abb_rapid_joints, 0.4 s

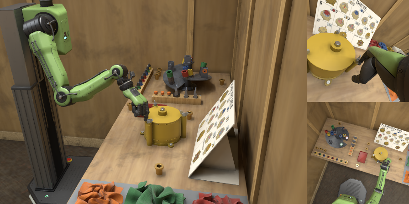R joints 20 20 102 -90 33, 559 -322 139, 0 0 -100, 83 -56 0, 25, tips 15 21 124, 14 78 125, 7 43 74, -10 40 66. Torso joints 739. Base. Camera 767 -1489 782, -11 89 -44, 99 11 -2
MoveAbsJ [20.0,20.0,101.6,-90.5,32.6], vmax, fine, tool0;
g_MoveTo 25.0;
Set_thumb [14.9,20.5,124.3];
Set_index [13.6,77.9,125.4];
Set_middle [6.7,43.1,73.9];
Set_ring [-10.3,40.0,65.9];
Set_torso [739.4];
Set_base [0.0,0.0,0.0];

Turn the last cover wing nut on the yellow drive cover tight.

MoveAbsJ [25.2,18.2,93.4,-86.3,28.5], vmax, fine, tool0;
g_MoveTo 21.4;
Set_thumb [15.0,20.7,124.3];
Set_index [14.6,70.5,125.1];
Set_middle [6.7,43.1,74.0];
Set_ring [-10.3,40.0,65.7];
